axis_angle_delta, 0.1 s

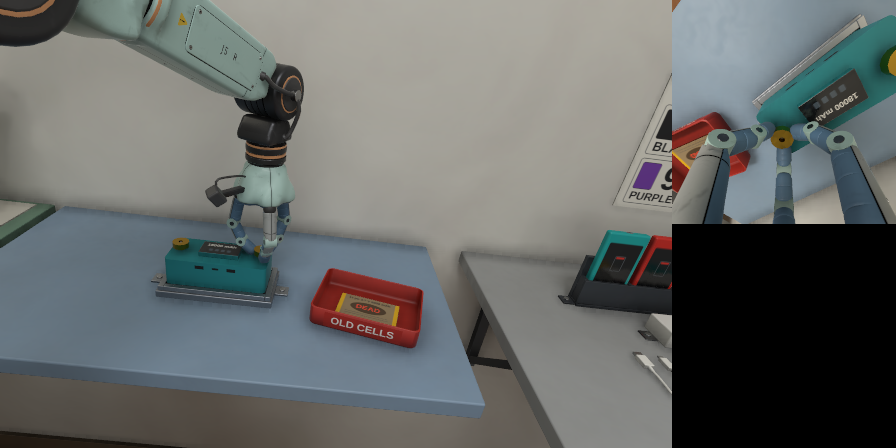R 536 -277 931, 0 0 -100, 94 35 0, 19, tips 0 -20 146, 14 9 145, -15 8 146. Camera -53 -348 1275, 90 -7 -44, -2 -99 12

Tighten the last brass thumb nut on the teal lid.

position: 0.0 -0.1 0.1; rotation: 0.01 0.00 -1.00 29.6; gripper: 0.5; thumb: 0.0 1.0 -0.5; index: -0.9 -0.6 -0.6; middle: 0.8 -0.7 -0.5
